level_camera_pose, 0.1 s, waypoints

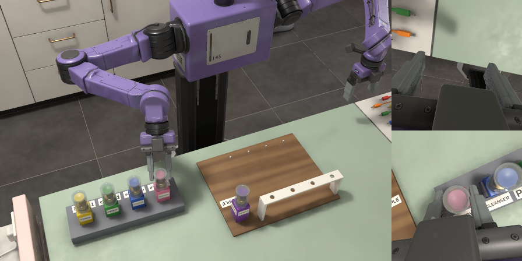R -99 977 745, 5 81 -58, -100 0 -9, 38. L 561 990 1109, 0 100 0, -91 0 -41, 94. Base. Camera 1971, 0 73 68, 100 0 0
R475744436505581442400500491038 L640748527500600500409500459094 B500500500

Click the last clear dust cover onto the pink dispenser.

R475744436505581441400500492000 L640747528500600500409500459094
